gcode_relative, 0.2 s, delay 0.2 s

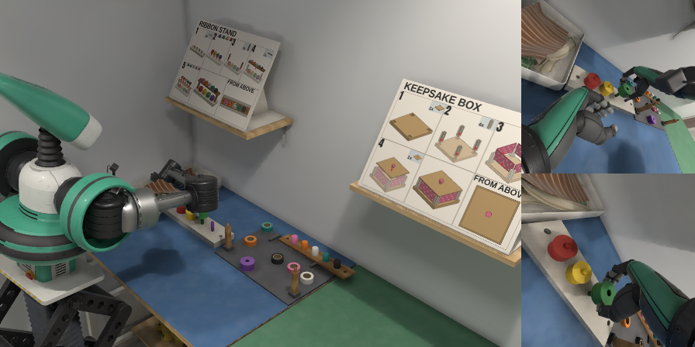R 578 -8 81, 4 -31 -95, 99 14 -1, 41, tips 15 18 124, 24 73 125, 6 73 125, -11 42 56, -22 41 51. L 460 106 90, -6 -97 -24, -96 -1 26, 22, tips 15 -28 124, 21 -66 126, 4 -66 125, -13 -66 122, -27 -68 109. Base. Camera -641 -1279 1165, 68 56 -47, 64 -77 1

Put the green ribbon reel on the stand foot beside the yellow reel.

T1 G91 G1 X0.3 Y0.0 Z-2.0 A0.0 B0.0 C0.0 S26.3
T2 G91 G1 X0.0 Y0.0 Z0.0 A0.0 B0.0 C0.0 S22.3
